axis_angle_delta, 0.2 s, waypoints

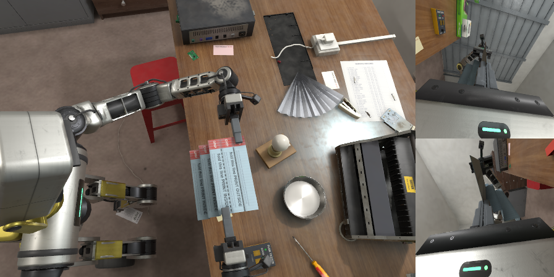R 489 -44 271, -9 100 0, 0 0 -100, 0. L 541 156 271, 8 -100 0, 0 0 100, 0. Camera 433 -118 1001, 3 36 -93, 100 -5 1

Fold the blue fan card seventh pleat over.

right position: 0.0 0.0 0.0
